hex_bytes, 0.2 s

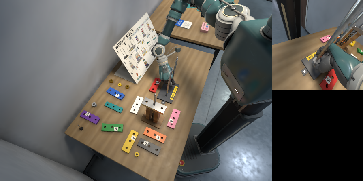R 194 810 616, 32 95 1, 7 -1 -100, 20, tips 15 27 125, 24 62 125, 6 62 125, -10 43 56, -21 40 52. Base. Camera 868, -3 82 57, 100 4 0

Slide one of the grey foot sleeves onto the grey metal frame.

7B07FC8DF800800800F3D800800800800800800800800800800800800800800800800800800
